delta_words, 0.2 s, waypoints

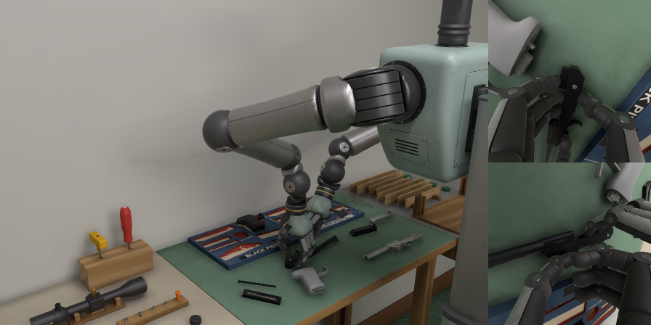R 190 705 1337, -37 82 -44, -54 -57 -62, 0, tips 0 0 145, 23 11 108, 0 11 108, -23 11 108. L 146 719 1269, 0 100 0, -83 0 55, 14, tips 0 19 144, 23 -20 147, 0 -13 146, -23 -16 146. Base. Camera 739, 0 32 95, 100 0 0

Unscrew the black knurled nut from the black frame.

R right 5 up 4 away 9 tipaway 0t500500500i500500500m500500500r500500500 L right 5 away 5 tipaway 0 close 14t500473486i500516494m500514494r500513495 B500500500
